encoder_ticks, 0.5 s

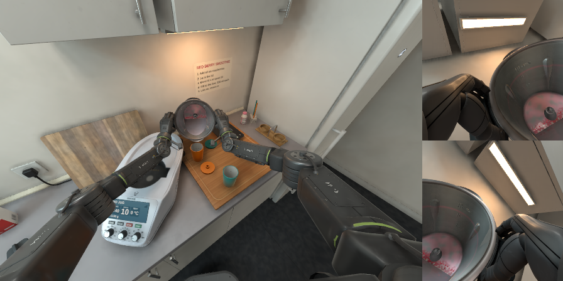R joints 66 22 -93 56 -64 -44 150, 772 -105 266, 88 24 -41, 42 -1 91, 58, tips 7 3 104, 13 74 105, 3 74 106, -10 73 102, -23 72 92. L joints 55 20 -69 55 -81 -33 146, 772 107 266, 88 -24 -40, -42 -1 -91, 59, tips 8 -2 104, 14 -74 105, 3 -74 105, -11 -73 102, -23 -74 92. Torso joints 940. Base. Head -7 43. Camera 143 -10 705, 72 -9 -69, -12 -99 0
2797,2293,994,2680,1319,1552,3753,58,7,3,104,13,74,105,3,74,106,-10,73,102,-23,72,92,2675,2276,1267,2675,1125,1672,3707,59,8,-2,104,14,-74,105,3,-74,105,-11,-73,102,-23,-74,92,940,0,0,2048,1969,2538

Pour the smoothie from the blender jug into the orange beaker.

2788,2283,986,2670,1259,1499,3784,44,13,44,96,17,56,104,4,64,104,-10,70,102,-23,72,92,2669,2270,1253,2674,1068,1617,3744,44,15,-44,95,17,-54,104,4,-66,104,-10,-70,102,-23,-74,93,941,0,0,2048,1971,2538
